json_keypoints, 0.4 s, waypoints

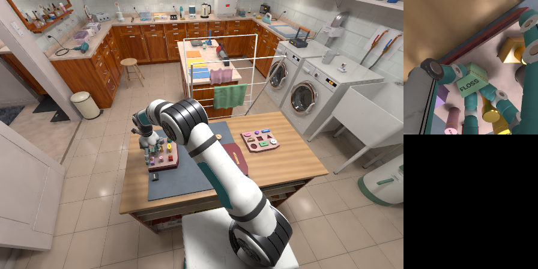R 598 359 87, 1 4 -100, 2 -100 -4, 25, tips 0 -22 147, 89 -29 145, 11 16 146, -11 16 146, -89 -29 145. Base. Camera 20 174 839, 64 -13 -76, -19 -98 0
{"arm": {"points": [595.9, 354.2, 207.2, 597.1, 381.0, 88.2, 598.0, 336.5, 86.5], "thumb": [0.0, -22.2, 146.8], "index": [88.9, -29.3, 145.5], "middle": [11.2, 15.8, 145.6], "ring": [-11.2, 15.7, 145.8], "little": [-89.2, -28.5, 144.9]}, "base": [0.0, 0.0, 0.000]}

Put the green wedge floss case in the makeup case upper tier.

{"arm": {"points": [596.3, 354.7, 207.8, 597.6, 383.2, 88.8, 598.5, 335.3, 87.0], "thumb": [0.0, -23.6, 146.0], "index": [88.8, -29.4, 145.5], "middle": [12.2, 16.8, 145.6], "ring": [-12.2, 16.7, 145.8], "little": [-89.8, -29.4, 145.1]}, "base": [-0.5, -0.1, 0.000]}
